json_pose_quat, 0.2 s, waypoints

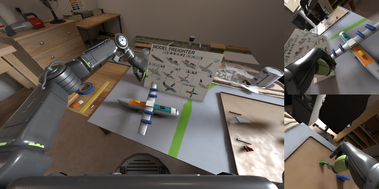R 326 -828 90, -1 0 -100, -36 -93 0, 8, tips 15 31 124, 15 63 125, 6 44 74, -10 40 66, -21 39 60. L 551 10 152, 1 0 -100, 25 97 0, 0, tips 15 -42 123, 24 -51 125, 6 -50 125, -10 -42 60, -21 -41 54. Base. Head 0 49. Camera 100 -3 532, 65 0 -76, 0 -100 0
{"right": {"position": [0.326, -0.828, 0.090], "rotation": [0.000, -0.983, 0.183, 0.004], "gripper": 0.008, "thumb": [0.015, 0.031, 0.124], "index": [0.015, 0.063, 0.125], "middle": [0.006, 0.044, 0.074], "ring": [-0.010, 0.040, 0.066], "little": [-0.021, 0.039, 0.060]}, "left": {"position": [0.551, 0.010, 0.152], "rotation": [0.003, 0.125, 0.992, 0.000], "gripper": 0.000, "thumb": [0.015, -0.042, 0.123], "index": [0.024, -0.051, 0.125], "middle": [0.006, -0.050, 0.125], "ring": [-0.010, -0.042, 0.060], "little": [-0.021, -0.041, 0.054]}, "base": [0.000, 0.000, 0.000], "head": [-0.001, 0.860]}

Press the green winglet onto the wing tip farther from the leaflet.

{"right": {"position": [0.326, -0.828, 0.085], "thumb": [0.015, 0.030, 0.124], "index": [0.015, 0.064, 0.125], "middle": [0.006, 0.044, 0.075]}, "left": {"position": [0.551, 0.009, 0.152], "thumb": [0.015, -0.045, 0.123], "index": [0.023, -0.048, 0.125], "middle": [0.006, -0.049, 0.124], "ring": [-0.010, -0.042, 0.059]}}
